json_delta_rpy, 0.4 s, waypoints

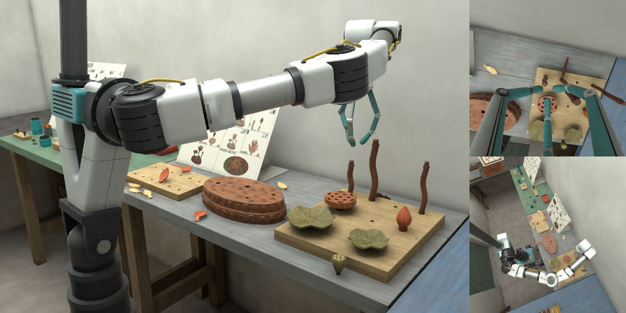R 707 -244 198, 0 -1 -100, -25 -97 1, 24, tips 0 -18 199, 16 9 199, -16 9 200. Base. Camera -327 -885 543, 63 71 -31, 74 -67 -4

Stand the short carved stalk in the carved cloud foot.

{"arm": {"position": {"x": -2.4, "y": 7.6, "z": -61.7}, "rotation": {"roll": 0.8, "pitch": 0.0, "yaw": 0.4}, "grip": 0.14, "thumb": {"thumb_x": 0.0, "thumb_y": -0.2, "thumb_z": 0.0}, "index": {"index_x": 0.3, "index_y": 0.2, "index_z": 0.1}, "middle": {"middle_x": 0.2, "middle_y": 0.3, "middle_z": -0.7}}, "base": {"forward": 0.1, "left": -0.1, "turn_left": 0.0}}
